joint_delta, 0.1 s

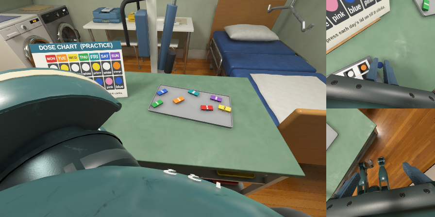R joints 134 45 -104 109 -56 97 -118, 375 -180 345, 0 0 -100, 0 -100 0, 110. L joints 77 145 -115 107 -44 36 -75, 104 596 59, 59 -2 -81, -4 -100 0, 15. Torso joints 371. Base. Head 45 47. Camera 86 56 499, 48 48 -73, 71 -71 0

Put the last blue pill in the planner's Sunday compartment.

R501499501498501502499500 L480495482446576515422495 T499 B500500500
